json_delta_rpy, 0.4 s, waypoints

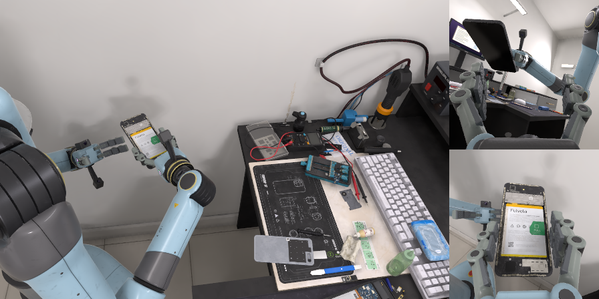R 369 -108 931, 27 92 -27, 96 -27 7, 70. L 304 -1 871, 10 -76 64, -97 7 24, 96. Camera -21 -603 1656, 53 35 -77, 60 -80 5

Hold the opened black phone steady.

{"right": {"position": {"x": -53.7, "y": 60.8, "z": 8.1}, "rotation": {"roll": -12.0, "pitch": 5.2, "yaw": 10.5}, "grip": 0.56}, "left": {"position": {"x": -0.1, "y": 0.1, "z": 0.0}}}
